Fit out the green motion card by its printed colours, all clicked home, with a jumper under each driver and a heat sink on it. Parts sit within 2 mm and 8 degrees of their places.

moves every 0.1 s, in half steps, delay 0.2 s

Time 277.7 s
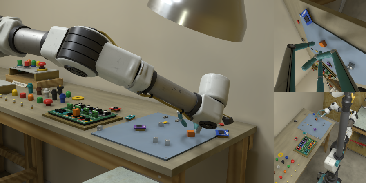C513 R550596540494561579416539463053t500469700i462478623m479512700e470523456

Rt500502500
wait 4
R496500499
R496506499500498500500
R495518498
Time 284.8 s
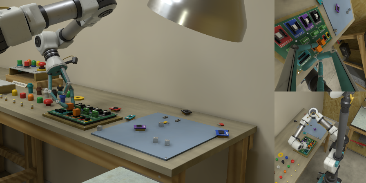C513 R439591588542578453469464412041t500483699i462478623m484511700e468493570

hold
hold
hold
hold
hold
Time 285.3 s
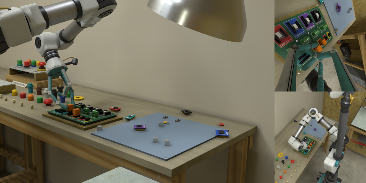C513 R439591588541578454469464412041t500483699i462478623m484511700e468493570

hold
hold
R499500498
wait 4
R500500500
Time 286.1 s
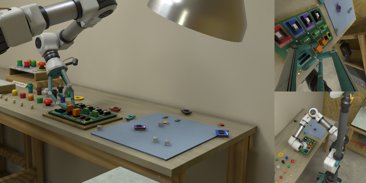C513 R439592588541578454469464412041t500483699i462478623m484511700e468493570

R500500500498500501500
R500504500
R500506500
R498506501
R497504499
R497504499
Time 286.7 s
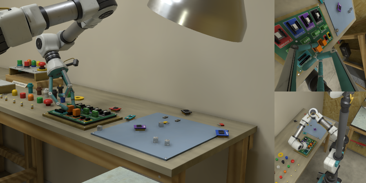C513 R440592588541578453469463412040t500483699i462478623m484512700e468494570

hold
hold
hold
hold
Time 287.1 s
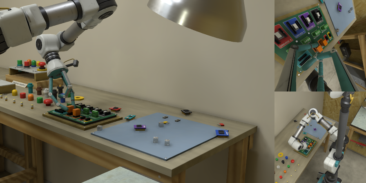C513 R440593588541578453469464412040t500484699i462478623m485512700e468494570

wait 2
R499500498
R499498498
R497494499
R497492499
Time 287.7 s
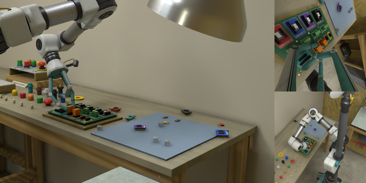C513 R440593588541578453469464412040t500484699i462478623m485512700e469494570

R497492499
hold
hold
R498496501
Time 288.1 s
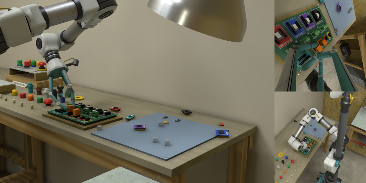C513 R440592588541578453469463412040t500484699i462478623m485512700e469494570

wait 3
R496498501
R495500504
R495502504
R494504502
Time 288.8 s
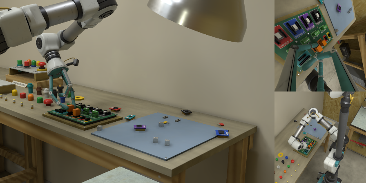C513 R440592588541578453469463412040t500484699i462478623m485512700e468494570

R496504499
R496504499
hold
R498500501
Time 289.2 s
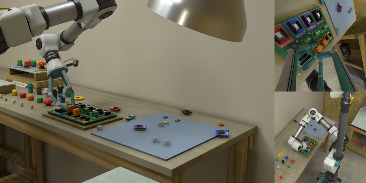C513 R439593589541578453469463412040t500484699i462478623m485512700e468494570

hold
hold
hold
hold
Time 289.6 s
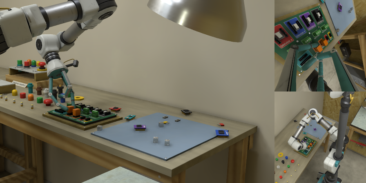C513 R440593589541578453469463412040t500484699i462478623m485512700e468494570

hold
Rt500493500m493504500
Rt500494499
Rm494504499
Rt500494500m496502499
Rt500495501m498499500
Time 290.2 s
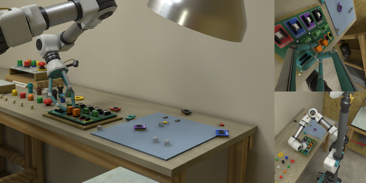C513 R440593589541578453469463412048t500478698i462478623m479515700e468494570

Rt500497501
Rm500498501
hold
Rm501499500
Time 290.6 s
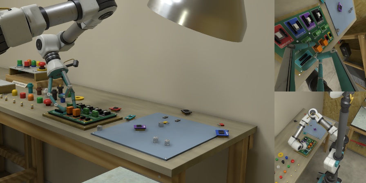C513 R440593589541578453469463412052t500473699i462478623m477514700e468494570

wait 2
R497490497505502502500
R496478495511504507500
R495464485525512517500
R496458476537522527500
R495468468548532538500
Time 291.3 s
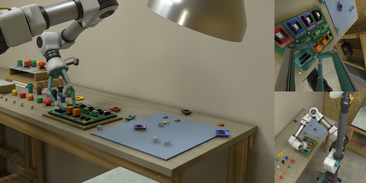C513 R439591588537583457468468411052t500473699i462478623m477514700e471492565

R496484465550536546500e578520301
R496498470545534543500
R494502477536528536500
R493504486523520524500
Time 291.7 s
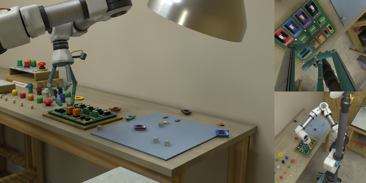C513 R437588584507598480456485411052t500473699i462478623m477514700e485493532

R494502494513510512500
R494502500504504505500
R496502501501502502500
R496506501
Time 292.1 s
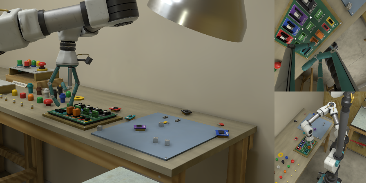C513 R435589583495599491450490414052t500473699i462478623m477514700e488498518

R497510499
R497512499
R497514499
R497516499t500498502
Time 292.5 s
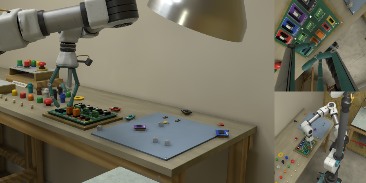C513 R435590583495599491449490414051t500474699i462478623m477514700e488499518

R497516497t500496503
R497516497t500492505
R496516495t500489505
Rt500486505
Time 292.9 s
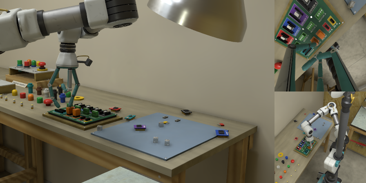C513 R435590583496600493449492414050t500476699i462478623m477514700e488499518

Rt500484504
Rt500483503
Rt500482502
Rt500482501
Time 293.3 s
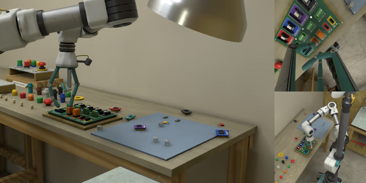C513 R435590583496600493449492414052t500474700i462478623m477514700e488499517

Rt500493501
R498514501t500494502
R498510501t500496502
R497504499
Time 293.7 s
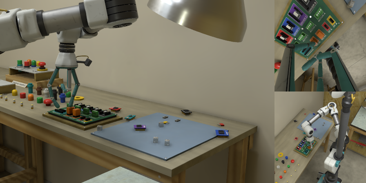C513 R435591583496600493449492414052t500474698i462478623m477514700e488499518

R497498499
R503492497496498501500
R514486497498496501500t500495501
R543478495500494500500t500497500
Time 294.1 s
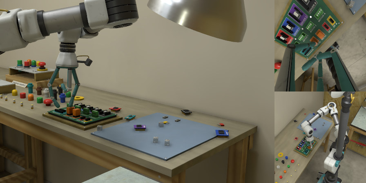C513 R435590583495600492449490414053t500472700i462478623m477514700e488499518

R572472494502490499500
R607472492502486499500e500508417
R628478491504484499500e497512414
R643490490504482499500e497518418
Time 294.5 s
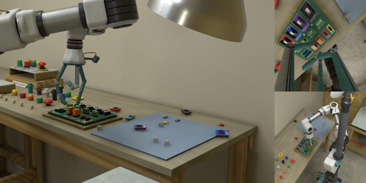C513 R447586582495600492454491412055t500469700i462478623m477514700e488500509

R647502488504480499500e496522434
R649512490506480498500
R647518490505480496500
R647520488505480496500
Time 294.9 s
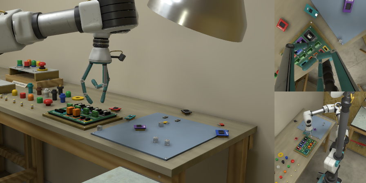C513 R474586580496600495465494407055t500469700i462478623m477514700e487503496

R647520490505480496500
R647520490505480496500e501512497
R647520488504480494500
R640518489504480494500
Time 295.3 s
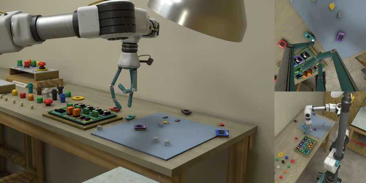C513 R501590578497600497476497403055t500469700i462478623m477514700e487507493

R630518490502482495500
R608514494503486497500
R579510495503490497500
R547504496503494497500
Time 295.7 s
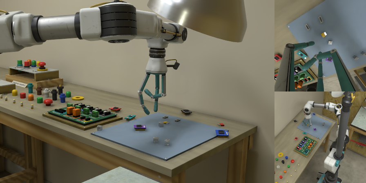C513 R525594576499600499487499401055t500469700i462478623m477514700e488509497

R525500498
R509498501501498497500
hold
hold
